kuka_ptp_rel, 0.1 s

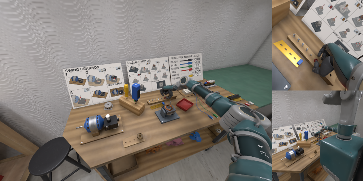R joints 76 53 -76 57 107 -55 -33, 679 -345 867, -1 11 -99, 87 49 4, 11, tips 18 28 107, 18 65 108, 6 43 74, -10 40 66, -22 39 59. Torso joints 626. Base. Head -9 36. Camera 141 -18 1363, 80 -12 -59, -16 -99 0

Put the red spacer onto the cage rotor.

PTP_REL {A1 -0.34, A2 -0.09, A3 0.07, A4 -0.09, A5 0.02, A6 0.26, A7 -0.17}
GRIP(10.4)
